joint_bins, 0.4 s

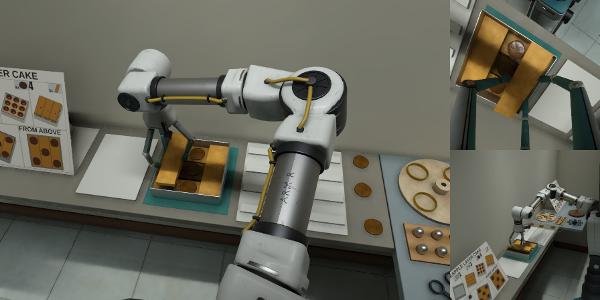R joints 109 19 -105 102 100 -77 -8, 579 25 876, 0 0 -100, 4 100 0, 66, tips 0 -41 199, 33 20 199, -33 20 199. Torso joints 277. Base. Camera 8 -210 1610, 64 9 -77, 11 -99 -2

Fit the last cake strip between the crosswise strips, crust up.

128 144 127 139 125 127 123 73 128 128 128 127 129 128 128 128 128 128 128 128 128
